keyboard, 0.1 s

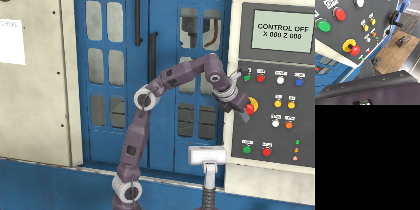R 291 746 1550, 47 78 41, 63 3 -77, 0. Camera 2116, 0 41 91, 100 -1 0

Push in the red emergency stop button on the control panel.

-
